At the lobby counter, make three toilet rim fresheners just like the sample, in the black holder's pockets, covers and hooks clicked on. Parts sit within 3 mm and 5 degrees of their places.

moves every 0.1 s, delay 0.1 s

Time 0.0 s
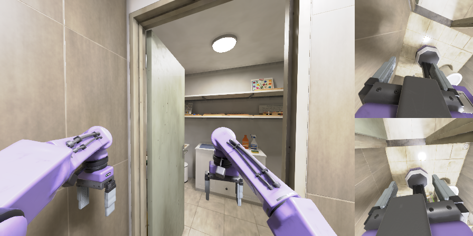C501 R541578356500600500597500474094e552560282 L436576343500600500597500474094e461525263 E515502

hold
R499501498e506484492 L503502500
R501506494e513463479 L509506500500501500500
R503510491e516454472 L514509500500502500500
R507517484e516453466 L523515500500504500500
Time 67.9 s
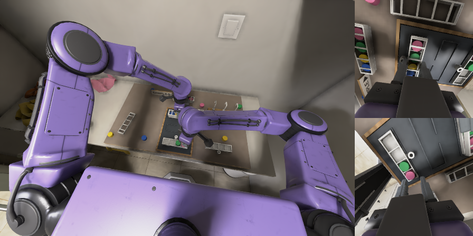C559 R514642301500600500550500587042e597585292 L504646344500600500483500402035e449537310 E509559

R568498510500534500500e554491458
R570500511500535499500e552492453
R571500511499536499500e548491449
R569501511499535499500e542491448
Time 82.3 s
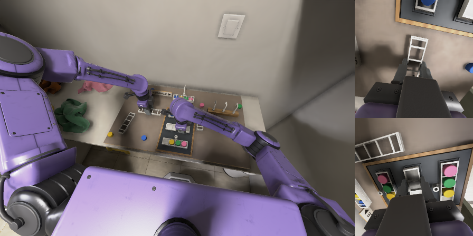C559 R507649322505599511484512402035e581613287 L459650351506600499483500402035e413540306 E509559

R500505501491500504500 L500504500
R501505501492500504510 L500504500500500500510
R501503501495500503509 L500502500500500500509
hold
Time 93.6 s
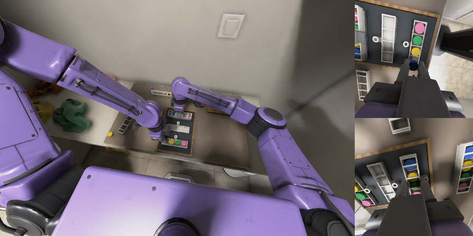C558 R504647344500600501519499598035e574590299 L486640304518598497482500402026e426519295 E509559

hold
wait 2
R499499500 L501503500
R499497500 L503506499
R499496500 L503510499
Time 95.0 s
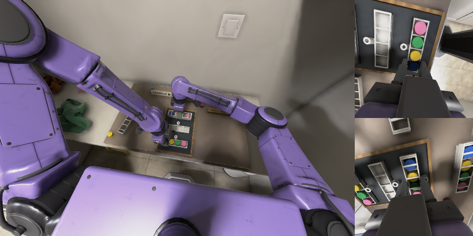C559 R504646344501600500519500598035e574589299 L487648303519598497483500401034e436521298 E509559

L499498500
L500490500
L498481501500499500500
L491477509500493501500
L481480518500485502517
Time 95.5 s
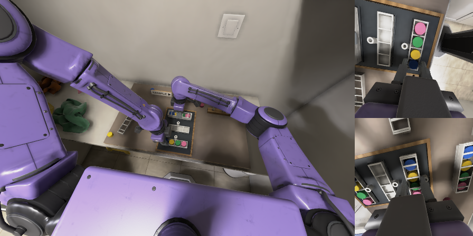C559 R504646344500600500519500598035e574589299 L487644304519598497484500401034e433520297 E509559

L465487527500474503500
L452494531500465505500
L441498530499460505500e483489481
L435500526498457506500e486491482
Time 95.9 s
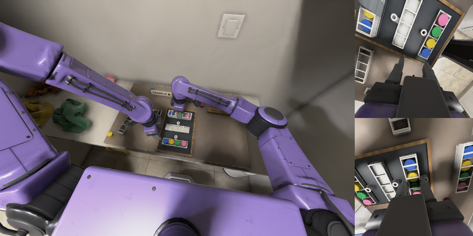C559 R504646344500600500519500598035e574589299 L475640312515599502515500401051e424517291 E509559

L432500524498456506500e485493484
L432500523497455506500
L433500526497456506500
L436501527496457505500
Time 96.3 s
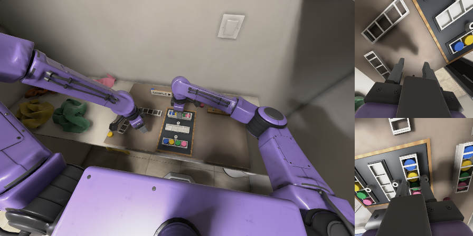C559 R504647344501600500519500598035e574590299 L452640321507600504562499421051e418514286 E509559

L442503527496461504500
L451506523496467503500
L463510517497475503500
L474511512498483502500
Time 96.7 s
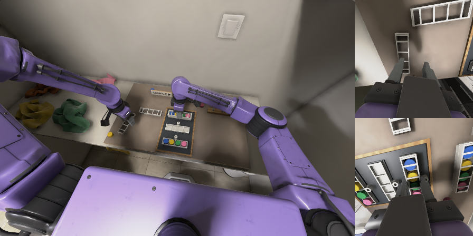C559 R504647344501600500519500598035e574590299 L433641329502600501590499456051e414516285 E509559

L484509507499489502500
L491505504500494501500
hold
hold
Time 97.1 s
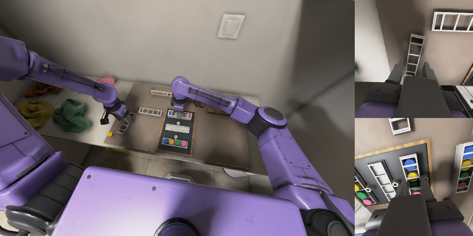C559 R504647344500600500519500598035e574590299 L428644332500600500595500468051e414518288 E509559

hold
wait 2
R499501500 L500507500
R499502500 L499514500
R499503500 L499518500
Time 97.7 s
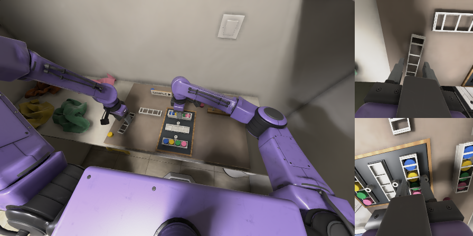C558 R504647344500600500519500598035e574590299 L428645332500600500595500468051e414518289 E509559

L499517500
L500512500
R499502500500501500510 L500508500500500500479
R499502500500501500509
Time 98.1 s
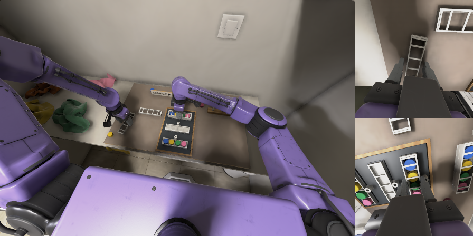C558 R504647344500600500519500598035e574590299 L427651332500600500595500468051e415522293 E509559

hold
hold
R500498500 L499499500
R500490500 L499491500500500500494
R502481500500501500500e502492502 L502482499500501500500
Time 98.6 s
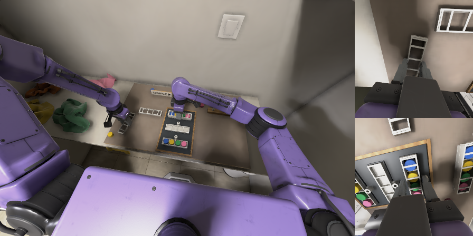C558 R504648344500600500519500598044e574590299 L428651332500600500595500468035e416522294 E509559

R511475502500509500500e510487501 L512476496500506500500
R523474504500519500500e519484499 L524475491500513500500
R537472507500531500500e528479497 L539476486500522500500e505486485
R546469509500539500500e533475494 L550478483500529500500e509488488
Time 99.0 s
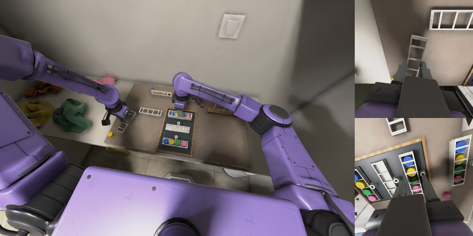C558 R507640344500600500528500596044e578586299 L431644331500600500593500463035e417518289 E509559

R550466510499544500500e535472492 L558485480499533500500e514491495
R551467510499545500486e534472490 L561493478499535500500e520495503
R552476511499546500500e532477488 L563498477499536500500
R552488511500546500500e531483486 L564500477500537499500
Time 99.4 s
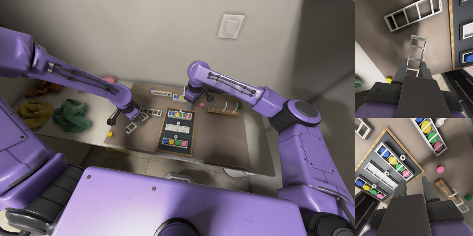C558 R522630348500600500570500572033e589577297 L449638325499600500573501432035e421514286 E509559

R552497511500546500500e528488486 L565500477500537499500
R551500510500545500500e527493485 L566501477500538499500
R547501509500540500500 L566500477499537499500
R540504508500535500500 L564501478499537499500
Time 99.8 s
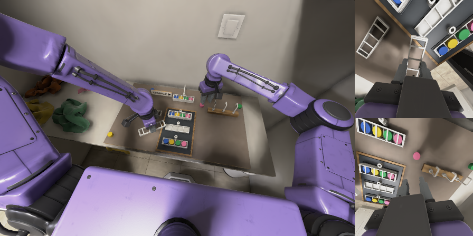C559 R540626351500600500597500525030e599572292 L471638317499600500537501407035e431514290 E509559

R530506506500527500500 L558501480499533499500
R521508505499520499500 L549503483500528499500
R513506503500512500500 L537506487500521499500
R508505502500507500500 L526508491500515499500
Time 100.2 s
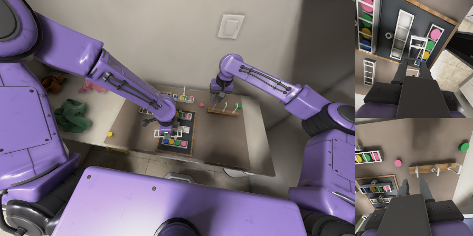C559 R552628354500600500599500489030e604571288 L491639310499600500498500400035e442517295 E509559

L516508494500509499500
L509505497500505499500
hold
L501501500
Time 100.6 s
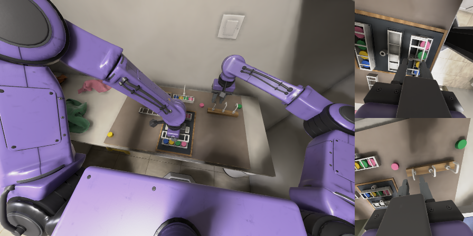C559 R554630354499600500599501483030e605571288 L498641307500600500484500401035e448520297 E509559

hold
hold
hold
R501514499e500510500 L499502491500500501500e500500500
R501527499e500516500 L499504484500500502500e510498495
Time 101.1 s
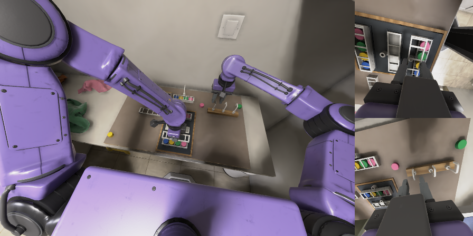C559 R554630354500600500599500483030e605571288 L498642307500600500483500401035e448520297 E509559

R501539499e499521500 L499507482500500504500e517498494
R501539500e498519501 L501509487501500504500e522500494
R500534500e497516501 L501511493
R500527500e499513499 L500510497500500502500
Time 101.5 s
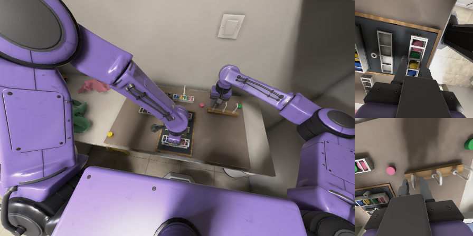C558 R554642354500600500599500483030e605577288 L498644302496600501483500401035e453519296 E509559

R499517500 L497507501
R499511499500500500470 L494504501
L495503501500500498500
L497503500500500496500
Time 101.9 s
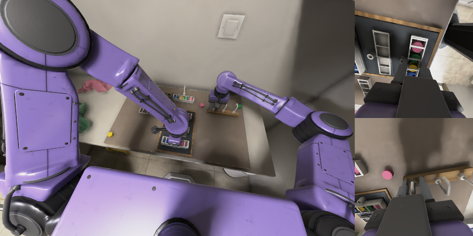C559 R554648354500600500599500483016e604581288 L497646302495600500483499401035e456521296 E509559

R500501500 L499504500500500496500
L500505500499500497500
L501508500
R500500500 L501511500
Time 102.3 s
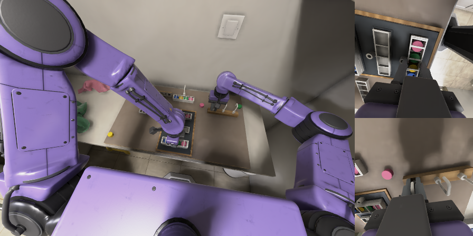C558 R554648354500600500599500483012e604581288 L497647302500600500483500401035e454521297 E509559

R500496500 L501513500
R500490500 L501514500
R500483500
R498478500 L500512500
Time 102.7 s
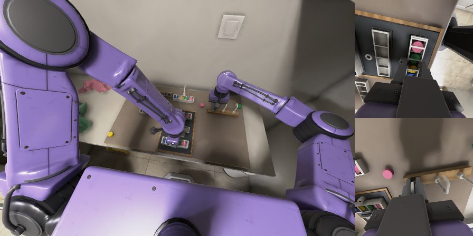C558 R554646354500600500599500483012e605580288 L497648302500600500483500401036e455521298 E509559

R489476501e496490504 L500507500
R478478501e489490509 L500502500499500500500
R462483501e480492514 L500501500
R449487500500501499500e471493518
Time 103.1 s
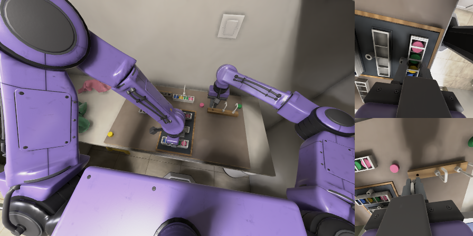C558 R550638354500600500599500483012e604576289 L497648302500600500483500401035e454521297 E509559

R441492498e465494520
R438496498e460498520
R437500498
R438500498
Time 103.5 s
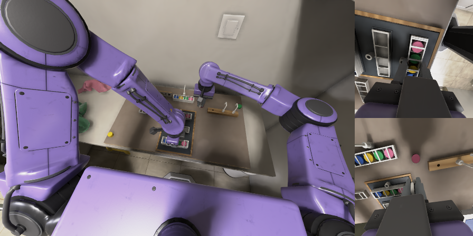C558 R530636353501600500598499482012e593575295 L497648302500600500483500401035e455521297 E509559

R444502497e459500513
R452503498e464504509
R464505499500501501500e472505506
R475507500
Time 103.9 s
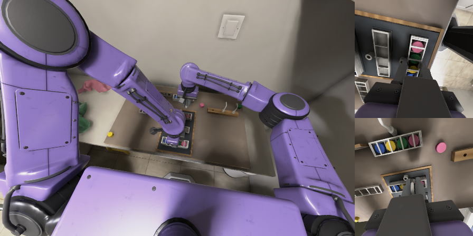C558 R512637353501600500598499482012e578574300 L497648302500600500483500401035e455521297 E509559

R486508500
R492505499
R496503500
hold
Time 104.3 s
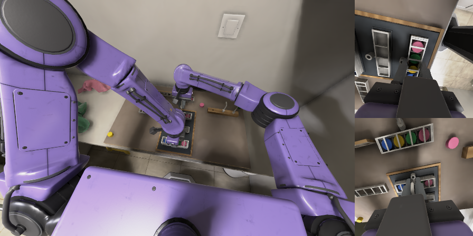C558 R506638352500600500598500481012e572575301 L497648302500600500483500401035e454521297 E509559

hold
hold
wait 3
R500508500 L500499500
R499515500500499500500 L500497500
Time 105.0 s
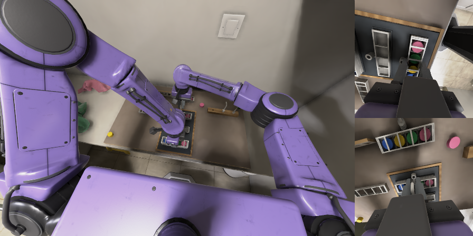C558 R506639352500600500598500481012e572575301 L497648302500600500483500401035e454521297 E509559

R499516499 L500496500
R499511500
R500507500
R500508500
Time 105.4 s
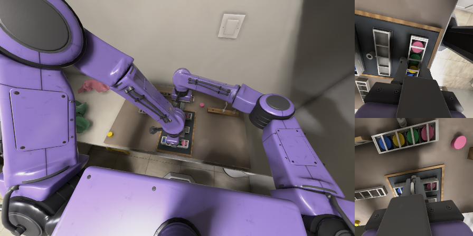C559 R506643352500600500598500482012e571577301 L497647302500600500483500401035e453520297 E509559

R500510500e500507499
R500510500e500508499
R500507500 L500500500
hold
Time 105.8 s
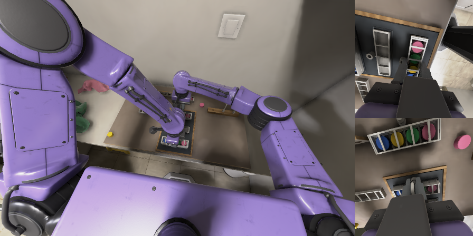C559 R506646352500600500598500482012e571579301 L497647302500600500483500401035e453520297 E509559

hold
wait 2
R500505500 L500502500
R500509500 L500503500
R500511500
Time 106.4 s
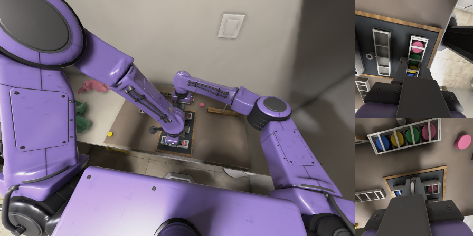C558 R505646353500600500598500482012e571579301 L497647302500600500483500401035e453520297 E509559

R500513500 L500502501500500500510
R500514500 L500501501500500500509
hold
hold
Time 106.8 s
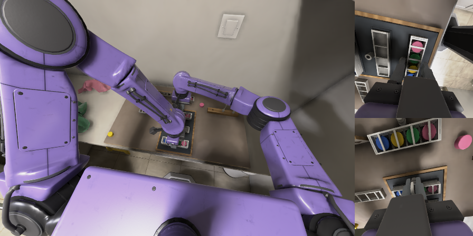C558 R505647353500600500598500482012e570580302 L497648302500600500483500401044e454521298 E509559

R500512500
R500506500
R500501500
R500499500
R500498500 L500498501
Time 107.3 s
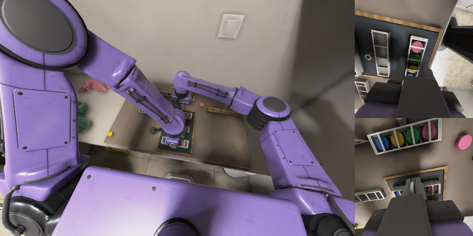C558 R505647353500600500598500482012e570579302 L497647302500600500483500401044e454521297 E509559

L500490500
L500482499
R500499499 L500483499
hold
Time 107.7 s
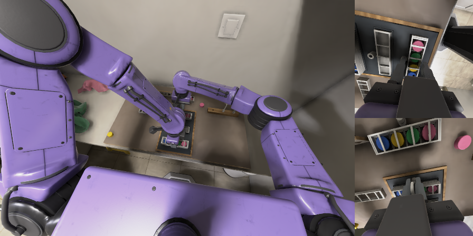C559 R505646352500600500598500482012e571579301 L497645302500600500483500401044e452519296 E509559

hold
hold
hold
hold
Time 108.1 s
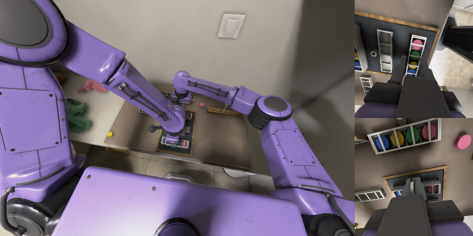C559 R505646352500600500598500482012e571578301 L497642302500600500483500401044e450518295 E509559

hold
R500500500
R500501500
hold
R500501499500500500514
L500500500
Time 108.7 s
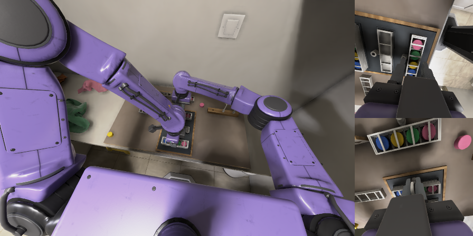C559 R506647352500600500598500482012e571579301 L497642302500600500483500401044e450518295 E509559

hold
hold
R500499501
R500491500e501499500
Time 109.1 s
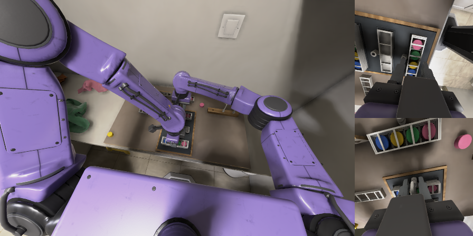C559 R506647352500600500598500482026e571579301 L497642302500600500483500401044e450518295 E509559

R500480500e501493501
R500469500e505487499
R502461501500499500516e503481501 L499499501500499500497
R508458502500496500500e508480500 L497494506500497500500
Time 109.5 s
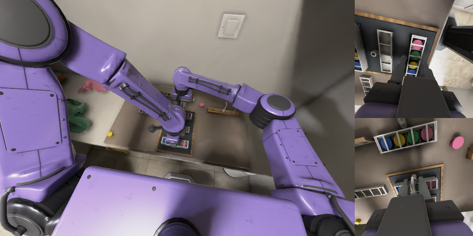C559 R506640352500600500598500482026e571577301 L497643302500600500483500401044e450519295 E509559

R518460506500492500500e512481498 L494490514500493500500
R535471513500484500500e522492496 L488490530500486500500
R551486518500477500500e528501494 L481494545500479500500
R562496522500472500500e533508492 L476498559500472500500
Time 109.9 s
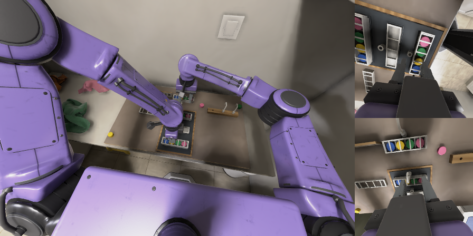C558 R511629354500600500600500490042e576571301 L495641306500600500490500400041e447518296 E509559

R564502523500471500500e531511491 L473500567500468500500
R558510521500474499500e524514492 L471500570500467500500
R546520517500479499500e516516494 L470500571500466500500
R528532510500487499500e508519496 L469500571500466500500
